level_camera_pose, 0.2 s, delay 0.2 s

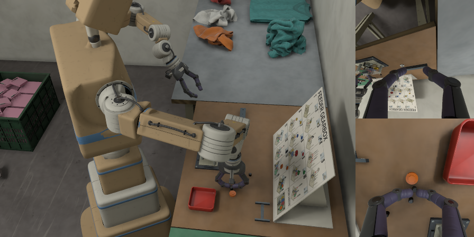R 117 1192 947, 0 100 0, -99 0 16, 4, tips 0 -11 130, 0 10 131. L 12 1088 1395, 58 76 -28, 43 0 90, 35, tips 0 26 146, 0 -25 147. Base. Camera 1196, -4 66 75, 100 7 0
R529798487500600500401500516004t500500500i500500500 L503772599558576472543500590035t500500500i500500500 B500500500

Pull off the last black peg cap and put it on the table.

R529798487500600500401500516009t500497500i500503500 L503772599558576472543500590034
